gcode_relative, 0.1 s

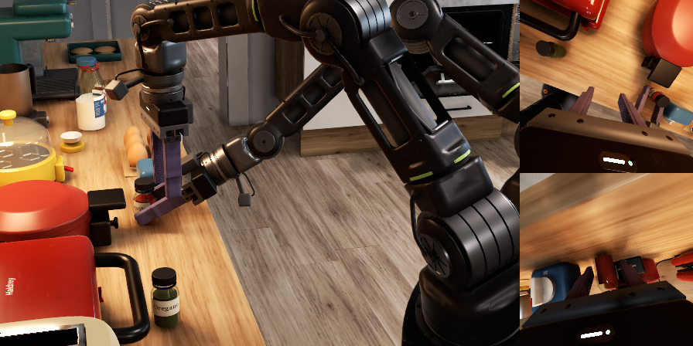R 720 58 912, 69 52 -50, -60 80 0, 58. L 581 159 1037, 0 0 -100, 82 -57 0, 54. Camera -236 1171 1595, 49 -78 -39, -85 -53 0

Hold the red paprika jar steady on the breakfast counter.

T1 G91 G1 X-0.2 Y0.3 Z0.0 A0.0 B0.0 C0.0 S17.8
